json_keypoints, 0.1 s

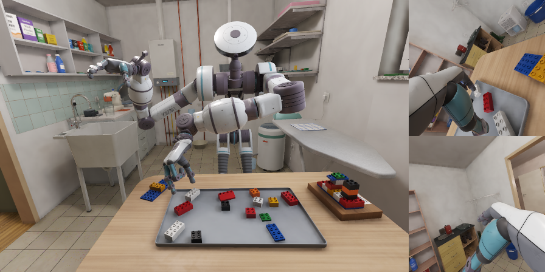R 567 -548 495, 82 20 -54, 45 -80 39, 119, tips 21 -14 152, 30 130 154, 6 130 155. L 741 -227 91, 31 33 -89, -87 47 -13, 60, tips 21 -3 153, 21 -112 155, 9 -54 93. Camera 1380 -53 482, -95 -12 -29, -11 99 -5
{"right": {"points": [468.9, -571.4, 559.7, 536.0, -491.9, 467.9, 598.5, -603.6, 522.2], "thumb": [21.3, -13.6, 151.9], "index": [29.9, 129.6, 153.6], "middle": [5.7, 130.3, 154.5]}, "left": {"points": [704.6, -266.1, 198.3, 706.3, -208.3, 85.8, 776.5, -245.8, 96.2], "thumb": [21.4, -2.5, 153.2], "index": [21.2, -112.4, 154.6], "middle": [8.9, -54.0, 92.5]}}

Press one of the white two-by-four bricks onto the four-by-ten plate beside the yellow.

{"right": {"points": [468.8, -571.0, 559.7, 535.9, -491.6, 467.9, 598.4, -603.3, 522.3], "thumb": [21.2, -13.5, 151.9]}, "left": {"points": [706.2, -265.9, 186.9, 707.7, -208.0, 74.4, 778.1, -245.3, 84.8], "thumb": [21.5, -2.2, 153.2], "index": [21.2, -112.6, 154.6], "middle": [8.9, -54.2, 92.2]}}
